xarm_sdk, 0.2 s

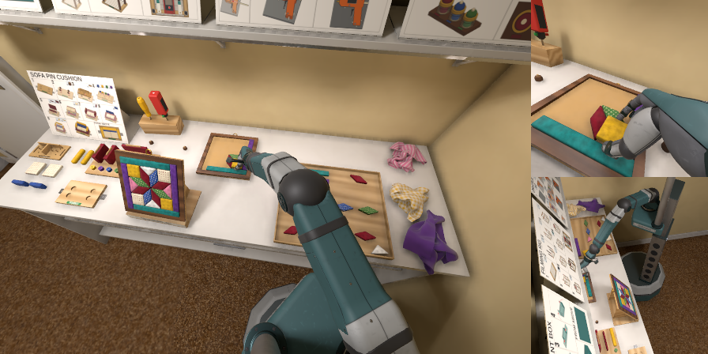R 292 718 40, -29 38 -88, 80 61 0, 29, tips 15 16 124, 15 76 126, 7 44 64. Base. Head 46 58. Camera -12 223 821, 37 38 -85, 72 -69 0
arm.set_servo_cartesian([291.8, 717.8, 40.0, -179.9, -28.3, 127.3])
arm.set_gripper_position(259)
arm.move_thumb(15.3, 16.1, 124.4)
arm.move_index(15.3, 76.3, 125.6)
arm.move_middle(6.7, 44.4, 64.3)
base.move(0.0, 0.0, 0.0)
head.move(46.0, 57.9)

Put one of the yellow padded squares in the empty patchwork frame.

arm.set_gripper_position(308)
arm.move_thumb(15.3, 12.1, 124.5)
arm.move_index(15.3, 80.3, 125.6)
arm.move_middle(6.7, 44.5, 64.2)
base.move(0.1, 0.0, 0.0)
